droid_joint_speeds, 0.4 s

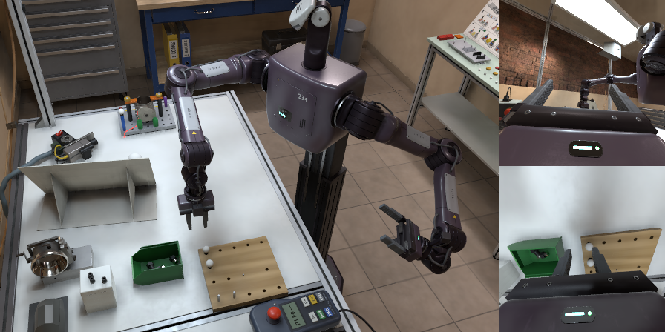R joints 96 17 -110 82 -70 8 98, 524 -48 136, 3 4 -100, -85 53 0, 39. L joints 121 140 -131 96 -43 101 -148, 250 445 318, 45 -69 57, -84 -55 0, 110. Torso joints 854. Base. Camera 1175 764 1282, -56 -51 -65, -69 72 3

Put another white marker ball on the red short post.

[-0.20, -0.42, -0.10, -0.46, 0.03, 0.02, -0.13, 0.64, 0.00, 0.01, 0.00, 0.01, 0.00, -0.01, 0.00, 0.00, 0.000, 0.000, 0.000, 0.000]
